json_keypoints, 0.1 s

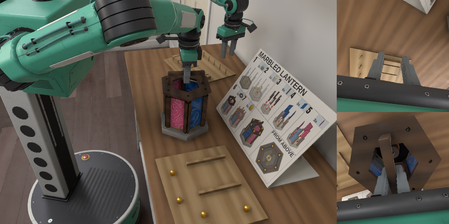R 511 20 215, -1 -1 -100, -25 97 -1, 14. L 652 275 195, -1 0 -100, -75 -66 1, 33. Base. Camera 599 -825 740, -14 77 -63, 98 18 1
{"right": {"points": [511.7, 21.2, 334.6, 514.9, 3.9, 214.7, 506.5, 36.4, 214.5]}, "left": {"points": [653.4, 274.5, 314.6, 631.6, 257.4, 194.9, 671.7, 292.3, 194.4]}, "base": [0.0, 0.0, 0.000]}

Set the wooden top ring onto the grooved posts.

{"right": {"points": [511.3, 20.6, 323.7, 512.6, 9.9, 203.7, 507.6, 29.6, 203.7]}, "left": {"points": [653.7, 274.3, 314.3, 631.8, 257.2, 194.6, 672.0, 292.1, 194.1]}, "base": [0.0, -0.1, 0.000]}
